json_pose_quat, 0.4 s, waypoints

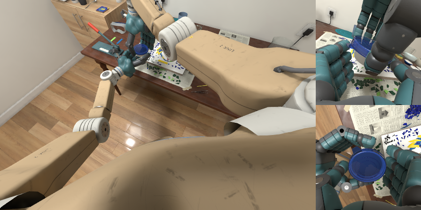R 712 -109 178, 1 -1 -100, 50 -87 1, 88, tips 0 -61 180, 43 52 184, 14 52 184, -14 53 184, -43 52 184. L 702 -107 129, 50 -87 1, -79 -45 40, 83, tips 0 56 180, 43 -53 184, 14 -53 184, -14 -53 184, -43 -53 184. Camera 90 -20 612, 42 -14 -90, -31 -95 0
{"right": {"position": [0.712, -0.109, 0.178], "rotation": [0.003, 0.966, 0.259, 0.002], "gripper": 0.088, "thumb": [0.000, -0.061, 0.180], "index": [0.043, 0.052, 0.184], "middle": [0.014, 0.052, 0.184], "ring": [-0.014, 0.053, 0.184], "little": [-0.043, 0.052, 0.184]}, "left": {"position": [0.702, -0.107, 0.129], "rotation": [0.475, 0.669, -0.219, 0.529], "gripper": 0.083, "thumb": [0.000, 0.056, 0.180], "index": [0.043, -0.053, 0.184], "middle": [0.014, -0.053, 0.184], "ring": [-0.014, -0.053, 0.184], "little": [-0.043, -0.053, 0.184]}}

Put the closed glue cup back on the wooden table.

{"right": {"gripper": 0.073, "thumb": [0.000, -0.048, 0.180], "index": [0.043, 0.046, 0.184], "middle": [0.014, 0.046, 0.183], "ring": [-0.014, 0.046, 0.183], "little": [-0.043, 0.046, 0.184]}, "left": {"rotation": [0.475, 0.671, -0.218, 0.527], "gripper": 0.113, "thumb": [0.000, 0.071, 0.181], "index": [0.043, -0.067, 0.183], "middle": [0.014, -0.067, 0.183], "ring": [-0.014, -0.067, 0.183], "little": [-0.043, -0.067, 0.183]}}
